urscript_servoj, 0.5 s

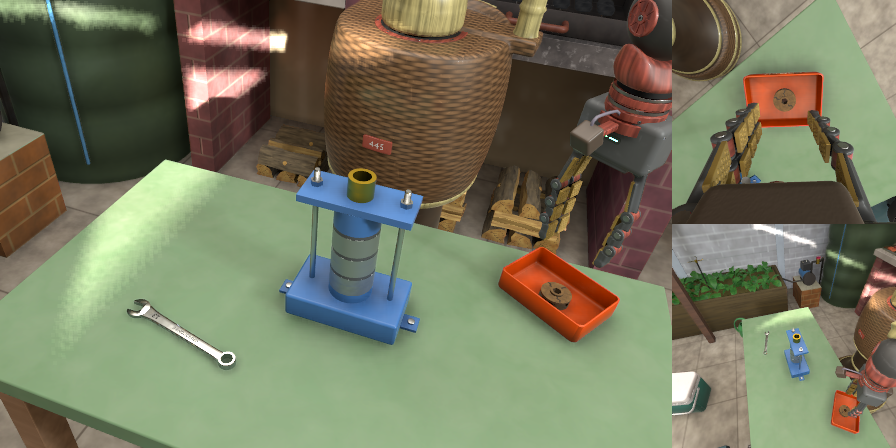R joints -42 18 36 88 0 37 -111, 450 380 118, 0 0 -100, 45 89 0, 61. Torso joints 258. Camera 1091 317 547, -72 -31 -62, -44 89 6
servoj([-0.7338, 0.3131, 0.6257, 1.5434, 0.0028, 0.6537, -1.9423])
rq_move(138)
set_torso([0.258])

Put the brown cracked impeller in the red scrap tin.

servoj([-0.7363, 0.2248, 0.5562, 1.5563, -0.0051, 0.8076, -1.9340])
rq_move(61)
